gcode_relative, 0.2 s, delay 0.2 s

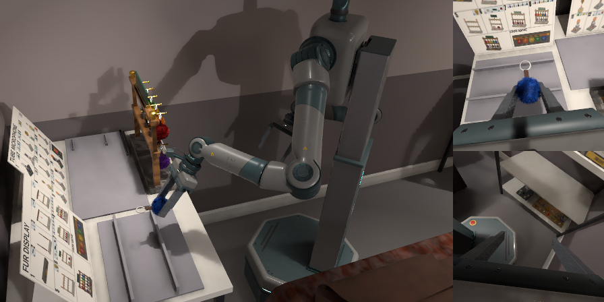R 260 -65 742, 24 54 -80, 96 -22 14, 128. L 389 703 913, 38 42 -82, 75 -66 1, 55. Base. Camera -236 1556 1828, 35 -76 -54, -90 -44 5

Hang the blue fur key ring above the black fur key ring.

T2 G91 G1 X10.8 Y-52.8 Z3.6 A2.9 B-3.3 C0.7 S45.0
